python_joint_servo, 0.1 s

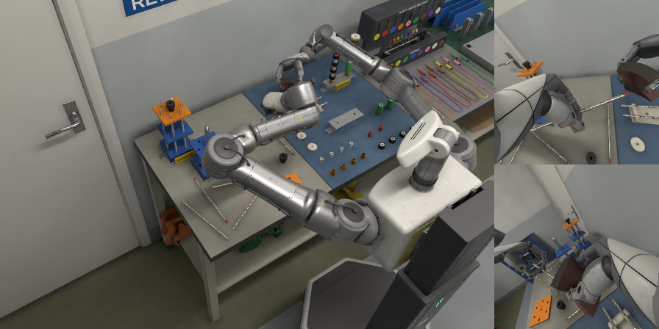R joints 77 35 -40 61 128 -80 15, 692 -16 214, -71 54 -45, 63 77 -6, 36, tips 13 20 135, 25 73 136, 7 71 136, -11 78 132. L joints 99 60 -78 131 68 -91 129, 602 102 213, 14 -24 -96, -86 -50 0, 0, tips 18 -42 123, 20 -58 124, 7 -48 68, -11 -46 60. Torso joints 568. Base. Camera -315 826 1362, 52 -34 -78, -54 -84 1
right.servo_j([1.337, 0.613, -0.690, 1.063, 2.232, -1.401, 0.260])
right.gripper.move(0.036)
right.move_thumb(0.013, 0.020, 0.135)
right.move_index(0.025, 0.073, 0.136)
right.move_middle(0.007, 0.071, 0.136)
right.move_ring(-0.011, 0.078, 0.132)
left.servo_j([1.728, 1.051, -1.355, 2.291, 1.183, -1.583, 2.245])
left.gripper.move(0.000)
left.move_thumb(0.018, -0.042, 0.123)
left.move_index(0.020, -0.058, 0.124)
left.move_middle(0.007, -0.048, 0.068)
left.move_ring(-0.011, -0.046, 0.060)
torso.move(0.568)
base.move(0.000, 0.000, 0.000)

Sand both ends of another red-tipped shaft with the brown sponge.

right.servo_j([1.297, 0.595, -0.679, 1.098, 2.256, -1.390, 0.256])
right.gripper.move(0.021)
right.move_thumb(0.015, 0.028, 0.135)
right.move_index(0.025, 0.069, 0.135)
right.move_middle(0.007, 0.068, 0.135)
right.move_ring(-0.012, 0.076, 0.131)
left.move_thumb(0.020, -0.070, 0.107)
left.move_index(0.026, -0.033, 0.105)
left.move_ring(-0.011, -0.046, 0.061)
